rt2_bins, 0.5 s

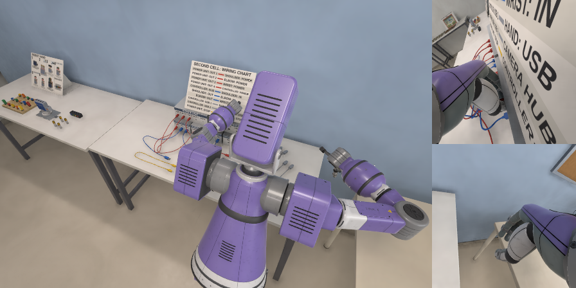R 464 -307 194, 8 6 -100, 78 -62 2, 25, tips 15 27 124, 24 67 125, 7 66 125, -10 41 66. L 618 388 126, 10 0 -100, 7 -100 0, 6, tips 10 -36 124, 24 -55 125, 7 -59 125, -10 -43 56. Base. Camera -441 -140 1113, 64 34 -69, 44 -90 -3

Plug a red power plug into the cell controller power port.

0 128 128 128 128 128 128 187 128 128 128 128 128 128 128 128 128 128 128 128 129 123 123 128 128 128 255 128 128 128 128 128 128 128 128 128 128 128 128 128 128 128
